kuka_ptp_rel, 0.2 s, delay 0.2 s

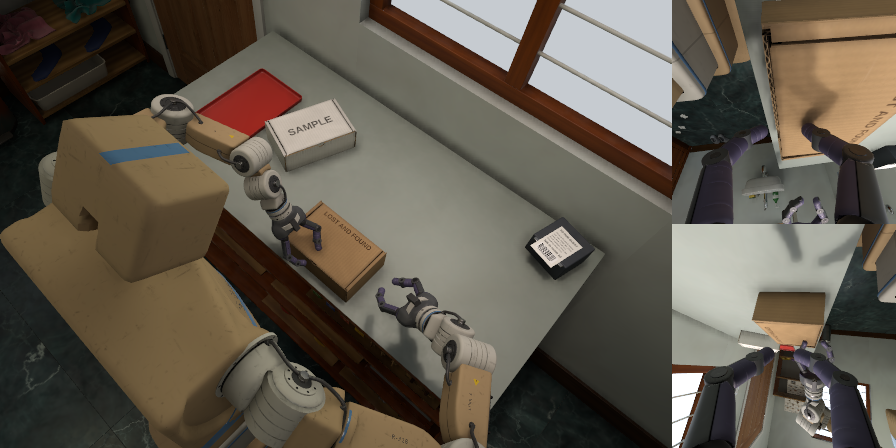R joints 45 62 -60 103 -42 16 -50, 405 -207 152, 24 79 -57, -97 21 -12, 22, tips 0 -19 146, 0 19 147. L joints 69 23 -90 100 -52 -16 -26, 362 14 85, 9 -52 -85, 100 1 10, 39, tips 0 29 146, 0 -27 146. Torso joints 576. Base. Camera -52 -430 1227, 39 34 -85, 69 -73 2

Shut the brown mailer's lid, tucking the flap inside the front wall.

R: PTP_REL {A1 0.00, A2 0.04, A3 0.02, A4 0.08, A5 0.01, A6 -0.02, A7 0.03}
L: PTP_REL {A1 1.87, A2 0.72, A3 1.21, A4 2.12, A5 -2.19, A6 0.80, A7 2.44}
L: GRIP(37.2)
